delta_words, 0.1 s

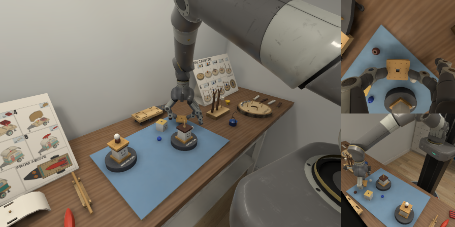R 56 448 752, 0 100 0, 100 0 -10, 47, tips 0 -37 160, 30 101 173, 0 34 162, -30 98 174. Base. Camera 1297, 0 49 87, 100 0 0

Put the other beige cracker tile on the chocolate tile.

R up 2 near 1 close 15t500504498i500497501m500494498r500497502 B500500500
